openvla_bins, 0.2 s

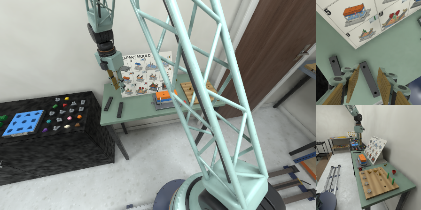R -256 -116 838, 2 65 76, 88 35 -32, 42. Camera 726, 0 -64 -76

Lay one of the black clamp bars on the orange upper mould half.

93 136 134 129 112 109 60
